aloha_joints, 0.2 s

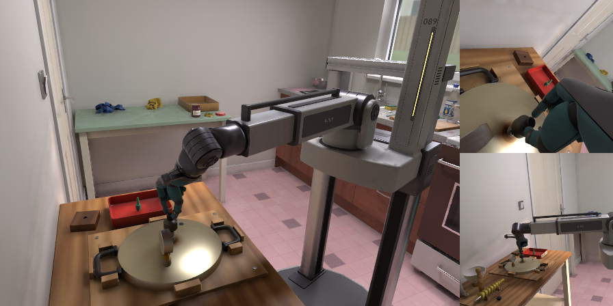R joints -1 89 150 -37 -88 88, 700 -100 986, -1 0 -100, 6 -100 -1, 3, tips 15 31 121, 16 64 122, 7 32 70, -8 29 64, -18 31 56. Torso joints 694. Base. Camera 1066 520 1413, -63 -69 -35, -75 67 3
[-0.014, 1.557, 0.150, -0.640, -1.539, 1.532, 0.03, 0.015, 0.031, 0.121, 0.016, 0.064, 0.122, 0.007, 0.032, 0.070, -0.008, 0.029, 0.064, -0.018, 0.031, 0.056, 0.694, 0.000, 0.000, 0.000]

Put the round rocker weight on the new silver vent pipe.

[-0.015, 1.598, 0.149, -0.640, -1.573, 1.508, 0.16, 0.015, 0.021, 0.121, 0.015, 0.074, 0.122, 0.007, 0.032, 0.077, -0.009, 0.030, 0.071, -0.018, 0.031, 0.064, 0.694, 0.000, 0.000, 0.000]
